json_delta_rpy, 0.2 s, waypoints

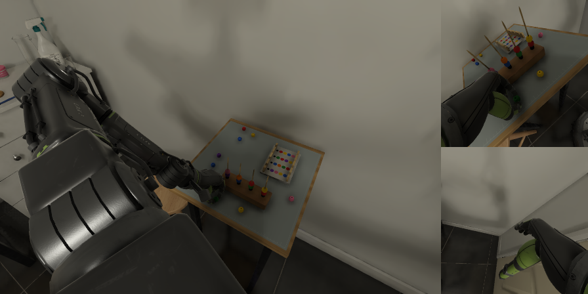R 464 -266 395, 0 0 -100, 100 0 0, 96, tips 15 -12 123, 21 106 124, 4 106 125, -13 107 122, -28 104 102. L 288 363 13, 1 -16 -99, -100 -10 1, 5, tips 16 -33 122, 16 -63 123, 7 -43 70, -10 -40 62, -21 -40 56. Base. Head 51 46. Camera 71 64 635, 44 55 -72, 78 -62 0

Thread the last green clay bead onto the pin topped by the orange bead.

{"right": {"position": {"x": 0.1, "y": 0.0, "z": -0.1}, "rotation": {"roll": 0.1, "pitch": 0.0, "yaw": 0.0}}, "left": {"position": {"x": 1.0, "y": 0.6, "z": -0.8}, "rotation": {"roll": 0.0, "pitch": -0.2, "yaw": 0.0}, "grip": 0.21, "thumb": {"thumb_x": -0.9, "thumb_y": 11.8, "thumb_z": 2.1}, "index": {"index_x": -1.6, "index_y": -8.3, "index_z": 2.1}, "middle": {"middle_x": -1.0, "middle_y": 0.0, "middle_z": 2.9}, "ring": {"ring_x": 0.0, "ring_y": 0.0, "ring_z": 2.7}, "little": {"little_x": 0.0, "little_y": 0.4, "little_z": 2.5}}, "base": {"forward": -0.1, "left": 0.0, "turn_left": 0.0}, "head": {"pan": -0.1, "tilt": 0.0}}
